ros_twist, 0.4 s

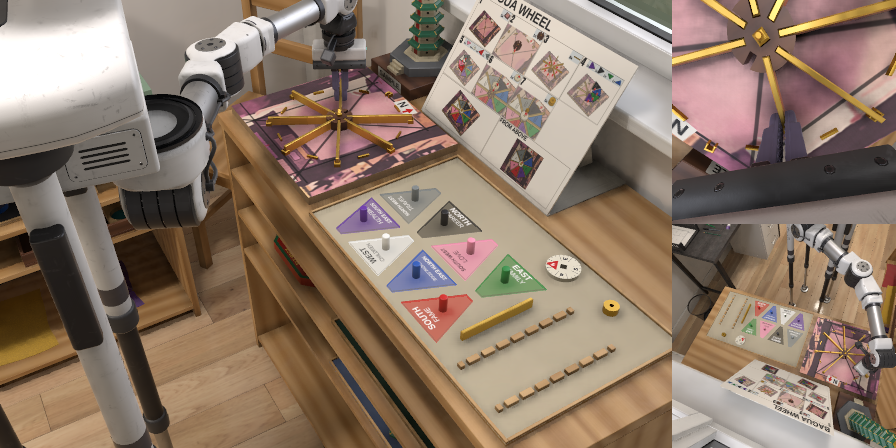R 649 559 42, -1 0 -100, -95 32 1, 5. Base. Camera 243 -871 939, 19 74 -65, 96 -29 -4

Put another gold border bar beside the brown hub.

twist: {linear: {x: 0.000, y: 0.001, z: -0.005}, angular: {x: 0.00, y: 0.00, z: 0.00}}
gripper: {position: 0.000}
cmd_vel: {linear: {x: 0.000, y: 0.000}, angular: {z: 0.000}}
